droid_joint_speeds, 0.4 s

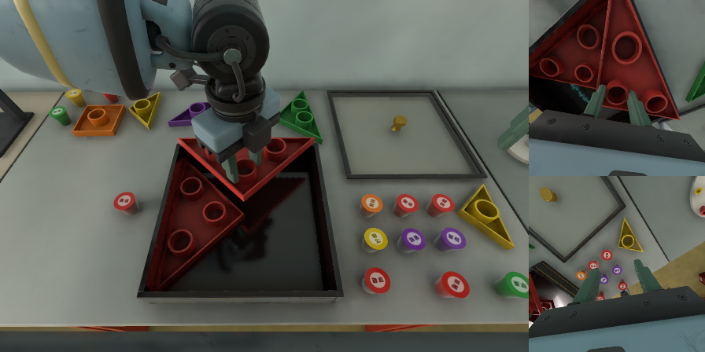R joints 146 70 -95 118 -75 102 -106, 425 -350 178, 0 -1 -100, -43 -90 1, 60. L joints 139 19 -102 103 -76 80 -53, 460 33 93, -1 0 -100, 71 -70 -1, 39. Torso joints 328. Base. Head 0 55. Camera 212 0 418, 58 0 -82, 0 -100 0

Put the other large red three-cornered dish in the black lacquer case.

[0.00, 0.00, 0.00, 0.00, 0.00, 0.00, 0.00, 0.46, -0.02, 0.00, -0.02, 0.00, -0.03, -0.02, 0.01, 0.73, 0.000, 0.000, 0.000, 0.000, 0.00, 0.00]
